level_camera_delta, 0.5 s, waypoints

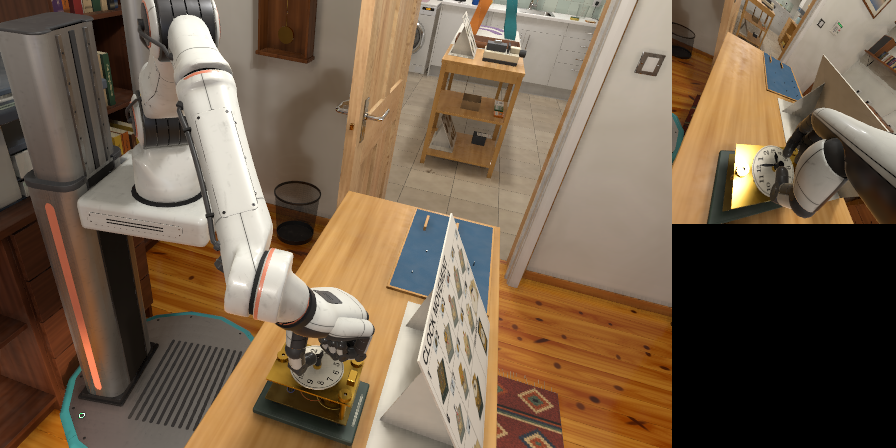R 39 621 535, 3 100 1, 74 -3 67, 8, tips 24 46 155, 25 88 157, 9 61 103, -14 58 88, -31 57 79. Base. Camera 1537, 6 54 84, 99 -10 0

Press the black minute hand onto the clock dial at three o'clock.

R500480500500499499499t500501500i500500500m500500502r500500505l500500504 B500500500
